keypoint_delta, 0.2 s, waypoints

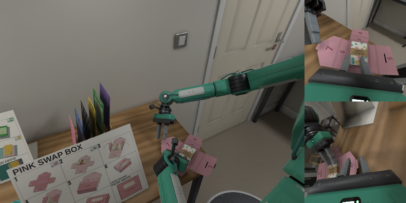R 40 733 620, -16 65 -75, -75 41 51, 30. L 134 749 515, 44 61 66, 83 0 -56, 30. Base. Camera 781, -1 62 78, 100 1 0

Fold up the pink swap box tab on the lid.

R509521493500500501500500501 L501505501499505496499506496 B500500500
